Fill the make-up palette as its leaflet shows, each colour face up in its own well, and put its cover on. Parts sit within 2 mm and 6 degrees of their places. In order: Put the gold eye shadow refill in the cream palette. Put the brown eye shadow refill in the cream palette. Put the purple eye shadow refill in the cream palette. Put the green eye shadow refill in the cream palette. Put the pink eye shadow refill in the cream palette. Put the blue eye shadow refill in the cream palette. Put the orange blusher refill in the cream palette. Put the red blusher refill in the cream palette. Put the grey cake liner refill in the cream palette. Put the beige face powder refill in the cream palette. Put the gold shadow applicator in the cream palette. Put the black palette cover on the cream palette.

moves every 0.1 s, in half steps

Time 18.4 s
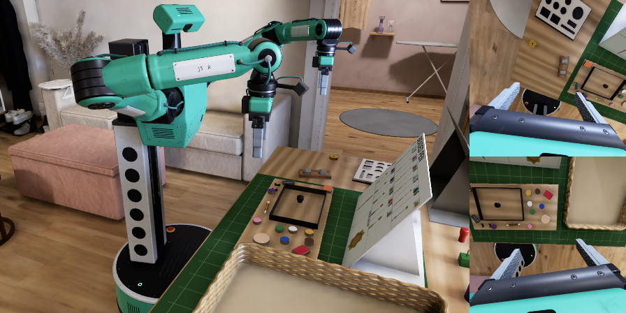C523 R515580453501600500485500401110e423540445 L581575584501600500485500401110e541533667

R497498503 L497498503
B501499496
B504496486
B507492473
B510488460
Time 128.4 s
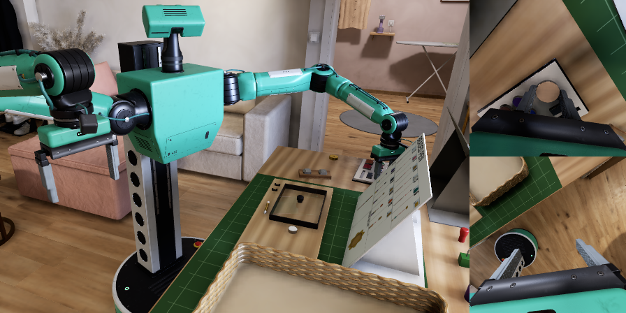C523 R430580398501600500434500425110e348541441 L640650551500600500405500469046e587571625

L499498501500500500510
L499498501500500500506
hold
hold
L499492501
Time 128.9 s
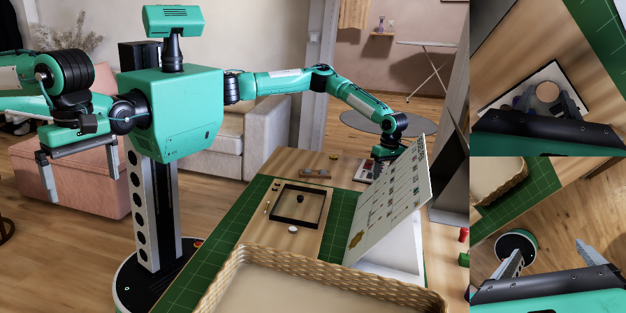C523 R430580398501600500434500425110e348541441 L640650551500600500405500469052e587571625

L497472500
L484454493500502500494
L457446481500504500500
L434450470500508500494
L420464462500510500500e497478500
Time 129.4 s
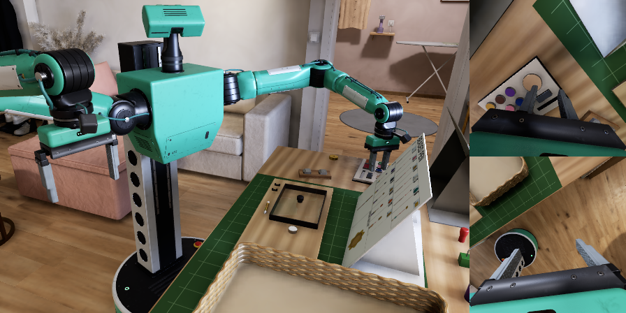C523 R430580398501600500434500425110e348541441 L629639546500600500404500474040e586567627

L411482460500512500495e498478493
L408494457500514500500
L407498456500512503500
L407498456500512503500
L407500458500512500500e504488470
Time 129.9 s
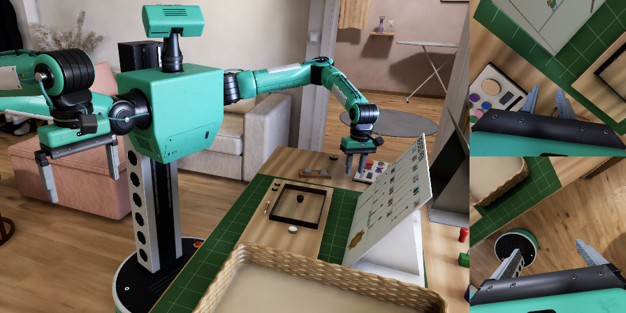C523 R430580398501600500434500425110e348540441 L603637534500600500401500485035e587564624

L407500458500514500500
L408498457499514501500
L408498457499512501500
L408498457500512500500e503486445
L408500457501512501500
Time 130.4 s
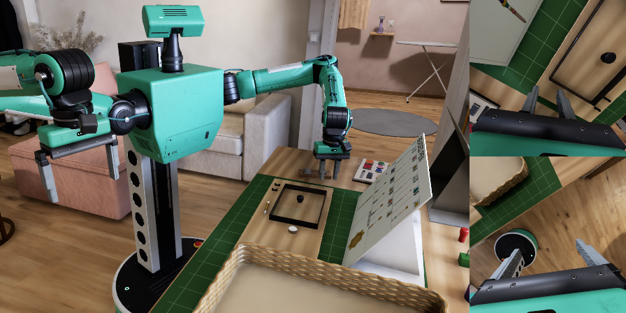C523 R430580398501600500434500425110e348540441 L578637521501600500400501498035e587561612

L408498457500512503500
L407498458499514501500
L407498458500514500500e495490429
L408498457500512500500e492490424
L408500457499512501500e490492424
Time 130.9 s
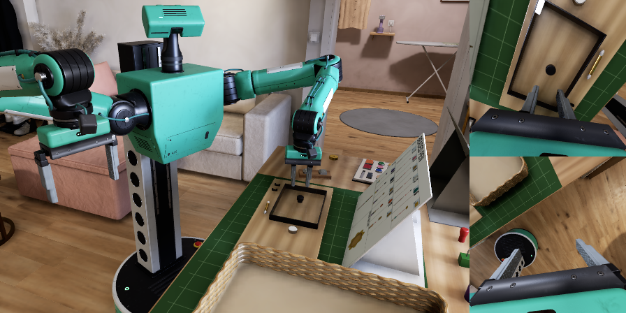C523 R430580398501600500434500425110e348541441 L552637509500600500401500510035e586558593

L410502458499512501500e485496420
L410504458500512500500e481498416
L411510460500514500500e478504416
L426520465499512501500e478508427
L450530477499508501500e485518447
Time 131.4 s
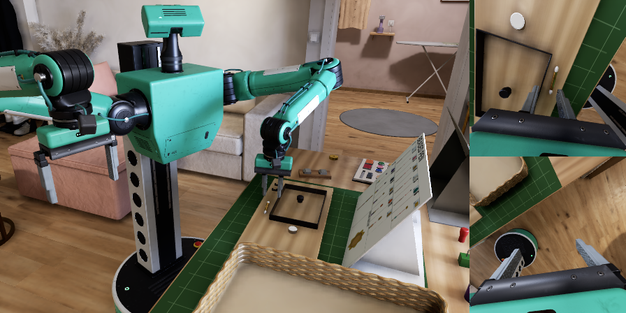C523 R430581398501600500434500425110e348540441 L529641498500600500402500522035e580558571

L473528491499506501500
L490514499
L499502501
hold
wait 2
L500500503
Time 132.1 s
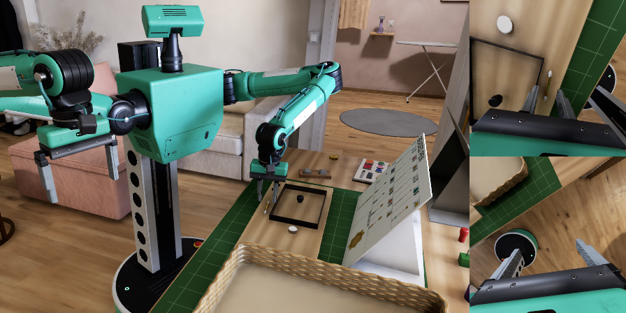C523 R430580398501600500434500425110e348540441 L526644497500600500403500523035e579560567

L502500504
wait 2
L500498503
hold
L500498503500500500496
L500506503
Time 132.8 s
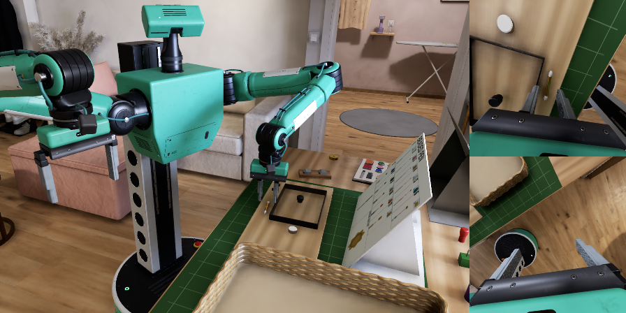C523 R430580398501600500434500425110e348540441 L527644497500600500403500523034e580560568

L500516503500498500496
L499522504500498500496
L500524503499500499496
L500524503500500500496
L497526503501500501496
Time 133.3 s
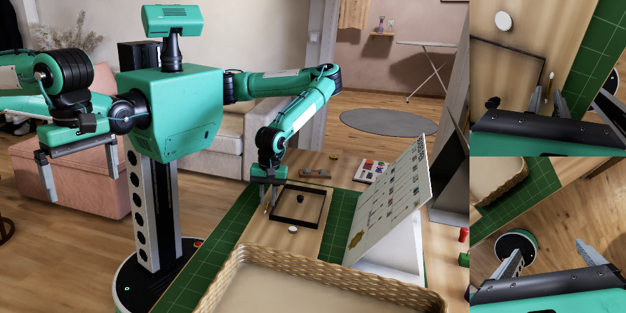C523 R429580398501600500434500425110e348540441 L527647497501600499403501522024e580562567

L496526504503500503496
L499506501500500503496
L499494504499500501496
L499496504500500500496
L499498501500500500496
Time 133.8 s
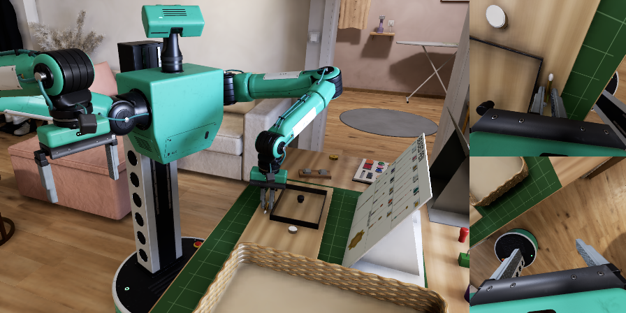C523 R430580398501600500434500425110e348540441 L527651497500600500403500522014e580564566

L500498500500500500496
L501498501499500499497
L500498503499500499497
hold
hold
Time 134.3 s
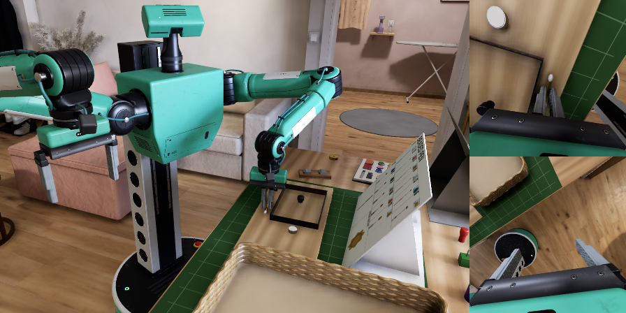C523 R430580398501600500434500425110e348540441 L527651497500600500403500522008e580564566

hold
L509480508
L520464516
L549468536500502500500e518478559
L573480553501504501500e525488581
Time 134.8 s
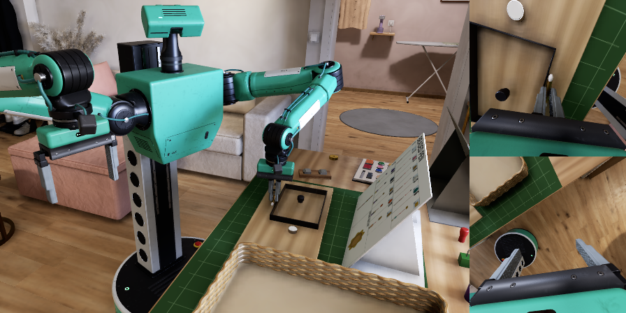C523 R430581398501600500434500425110e348540441 L535645502500600500403500523008e582561573

L588490562500506500500e526496597
L591496561500506500500e521504594
L589498560500506500500e516506596
L588498562500508500500e511508593
L589498563500508500500e505508588
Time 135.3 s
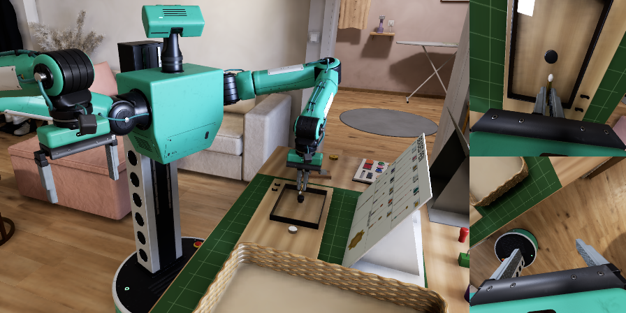C523 R430580398501600500434500425110e348541441 L560644519500600500405500530008e588562601

L589500563500506500500e501510583
L589500563500506500500e498512581
L591498561501508499500e495512572
L591498561501508499500e492510567
L589500560500506500500e490510562
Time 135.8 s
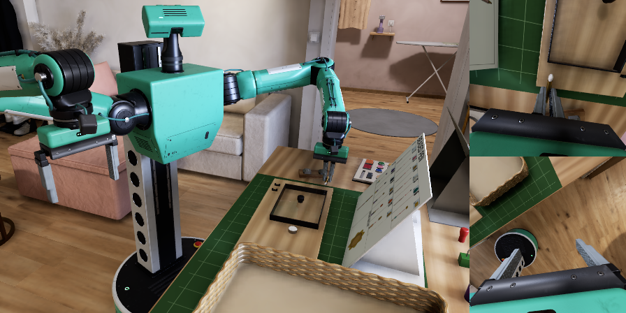C523 R430580398501600500434500425110e348541441 L585644535499600500407500536008e587564623

L589498560499506499500e489510558
L589498563500508500500e488510550
L589500563501508499500e490514543
L589500560501506499500e491514536
L586504560500506500500e492508526
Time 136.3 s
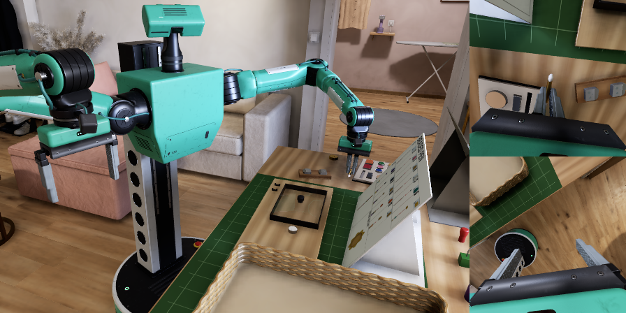C523 R430580398501600500434500425110e348540441 L611645552499600500410499543008e584568637

L582508556499506499500e493510521
L565514545500504497500e496508513
L543518530501504499500
L522512515
hold
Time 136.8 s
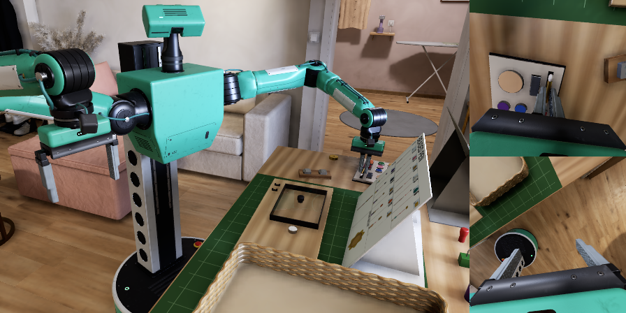C523 R430580398501600500434500425110e348540441 L624649561499600500411499546008e583570641

hold
hold
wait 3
L497498500
hold
hold
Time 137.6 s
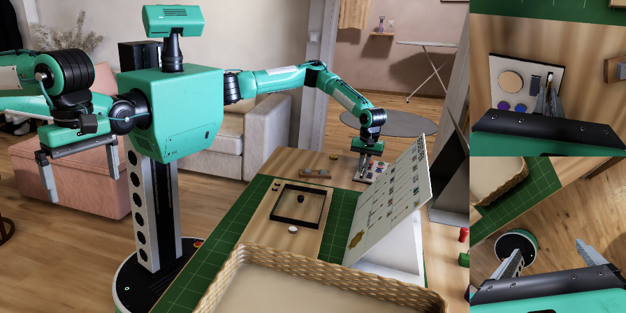C523 R430580398501600500434500425110e348540441 L624648561500600500411500546008e583570641

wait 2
L499502499
L499506499
L499508501
L499508501
L499506501
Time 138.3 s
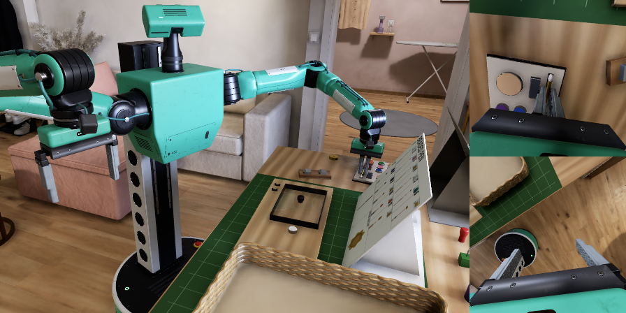C523 R430580398501600500434500425110e348540441 L624650560500600500411500546008e583570640

hold
hold
L500500503
L500500503500500500505
hold
hold
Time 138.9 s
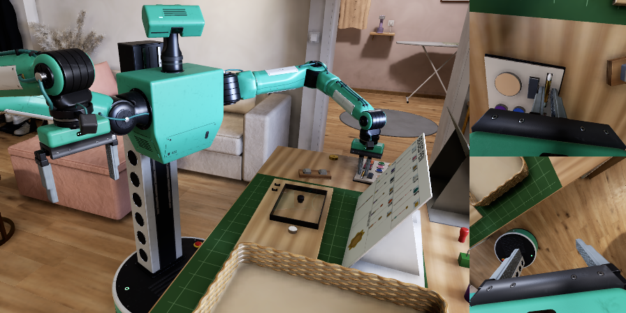C523 R430580398501600500434500425110e348540441 L624651561500600500411500546013e583571640

hold
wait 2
L499476501
L494454497499500499525
L477436484499498499500
L457432467
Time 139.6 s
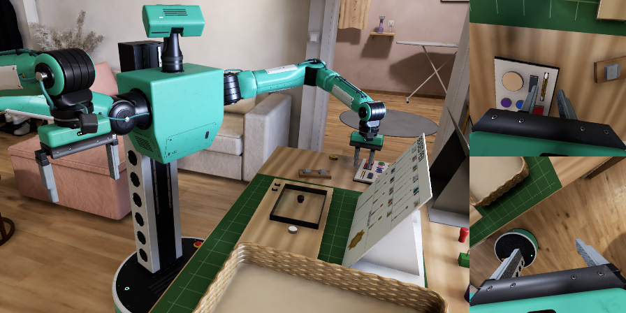C523 R430580398501600500434500425110e348540441 L620640558500600500411501545038e582569641

L441448449500496500500e506472473
L429470438501496501500
L422484434501496501500
L421494435500496500500
L421498435499496501500e511484447
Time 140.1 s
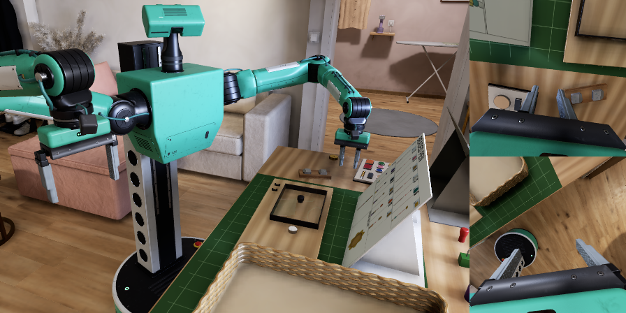C523 R430580398501600500434500425110e348540441 L600634540500600500409500542038e585563632

L422498434499496501500e511482439
L422498434500496500500e511486433
L422500434500494500500e510488429
L422498434e507488426
L422498434499496501500e504488424
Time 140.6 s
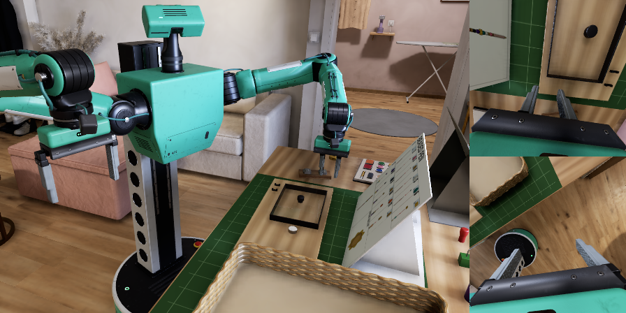C523 R430580398501600500434500425110e348541441 L578634521500600500407500538038e587559614

L422500434499496501500e501490418
L422500437500496500500e496490414
L424502438500496500500e494496414
L428504440499496501500e491498420
L444508452499496501500
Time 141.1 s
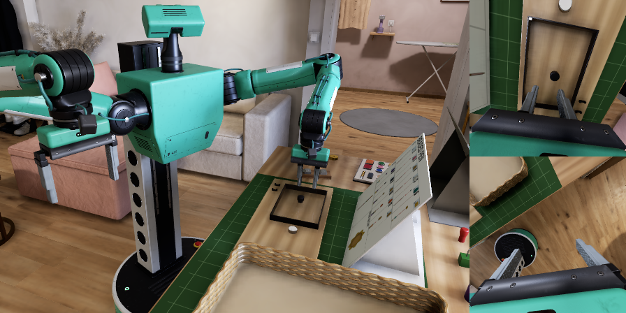C523 R430581398501600500434500425110e348541441 L557635503500600500406500534038e585556591

L461510468
L480508486
hold
L500498503
hold
hold
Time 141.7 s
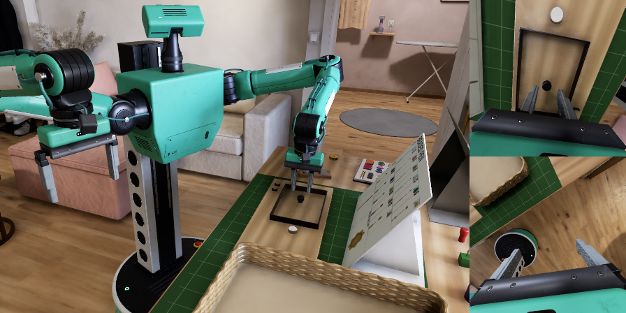C523 R430580398501600500434500425110e348540441 L553637500500600500406500533038e584557584

hold
hold
L502498504
hold
hold
hold
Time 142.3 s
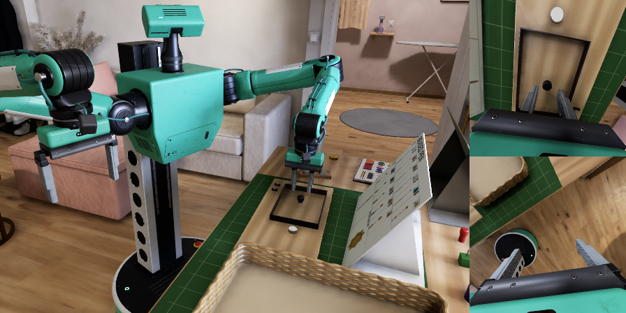C523 R430580398501600500434500425110e348541441 L554637500500600500406500533038e584557585

L500512503500500500494
L501524501
L501532501
L500534503
L500526503
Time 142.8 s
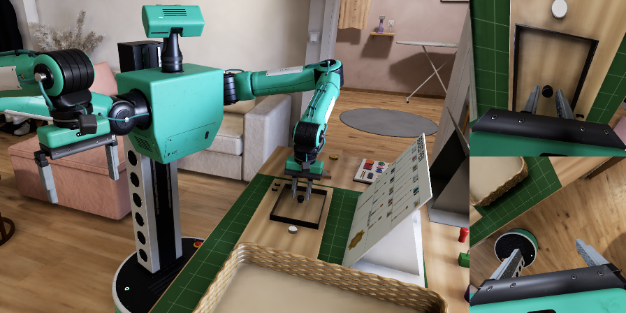C523 R430580398501600500434500425110e348541441 L554644500500600500406500533032e585561583

L500512503
L500504503
Le498496496
hold
L500498503499500499468
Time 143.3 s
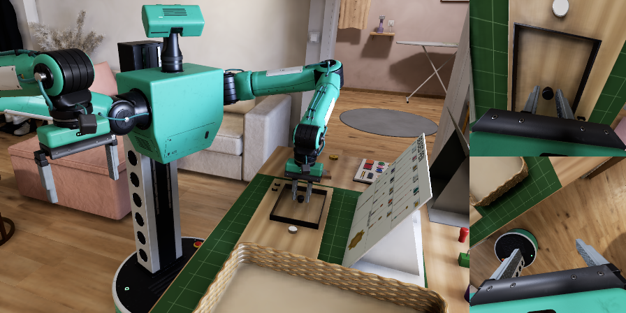C523 R430580398501600500434500425110e348540441 L554645500500600500406500533032e585561583

hold
hold
hold
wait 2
L503478508
L510460521
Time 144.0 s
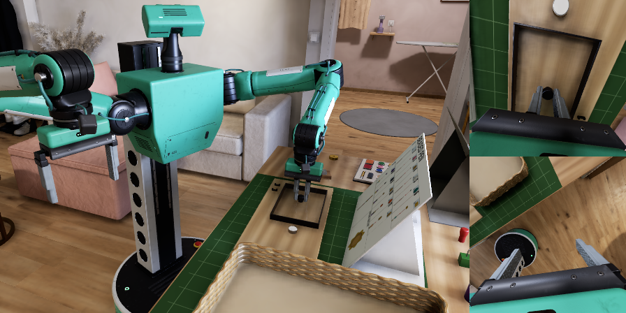C523 R430581398501600500434500425110e348540441 L554644501500600500406500533021e585560584

L527462550
L543474580501502501500e509488586
L550484595
L552492596501504501500
L556496595
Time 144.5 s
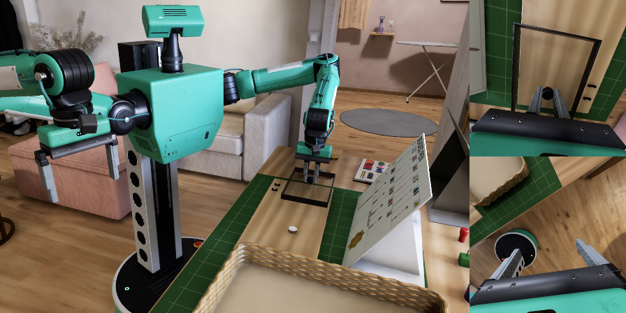C523 R430580398501600500434500425110e348541441 L566638521499600500406499535021e587559608

L557498593501504499500e492510598
L562498589501504499500e487508592
L567498583503504500500e485516585
L575498577e483518575
L581498572501504501500e483514561
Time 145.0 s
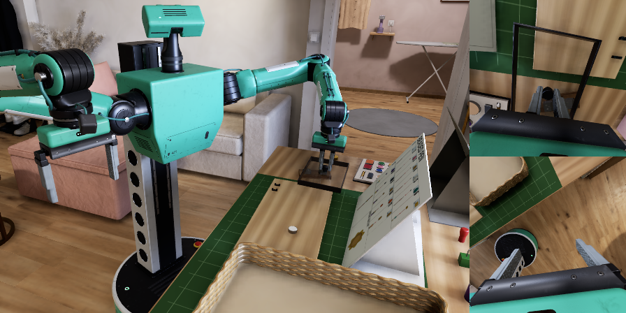C523 R430580398501600500434500425110e348541441 L585638545499600501408499538021e584563635

L586498563e486514547
L592498554501504499500e490514534
L597498546e495510517
L600498540501504499500e499504504
L601498533e504500490
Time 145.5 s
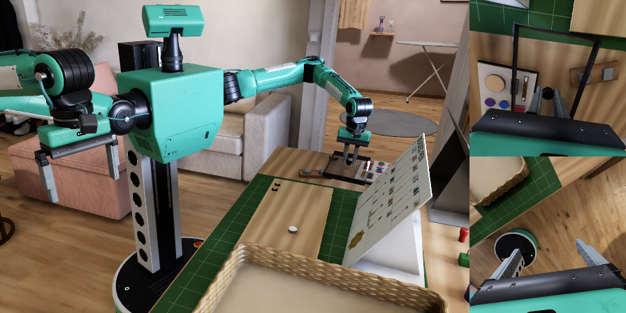C523 R430580398501600500434500425110e348541441 L611638559499600503409498542021e581566644

L603498529501502499500e508500480
L601500527501504499500e511504474
L597504526e512506470
L577510521500502500500e512504467
L551512513
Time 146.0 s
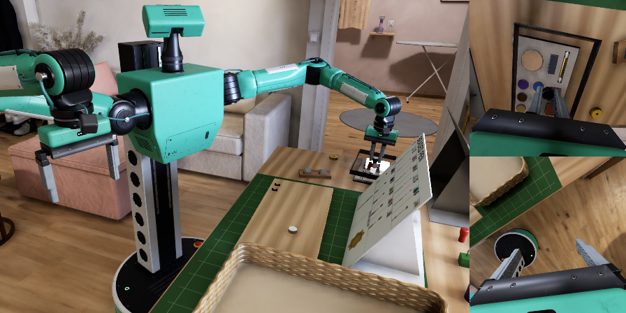C523 R430580398501600500434500425110e348541441 L637640567498600504411496545021e583567638

L526506505500502497500
L506500500
hold
hold
hold
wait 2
